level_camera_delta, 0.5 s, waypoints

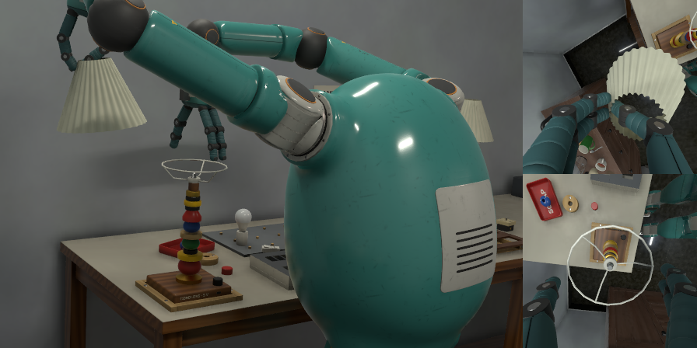R -123 273 1619, -1 100 0, 69 1 -72, 126, tips 0 -75 146, 12 75 147, -12 74 147. L -336 99 1445, -21 98 -3, 97 22 9, 0, tips 0 8 145, 12 -6 147, -12 -6 147. Base. Camera 601, 1 19 98, 100 -7 0

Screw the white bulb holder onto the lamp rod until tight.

R517499556500515500472t500517499i500479500m500480499 L500500500t500492496i500507497m500505498 B500500500
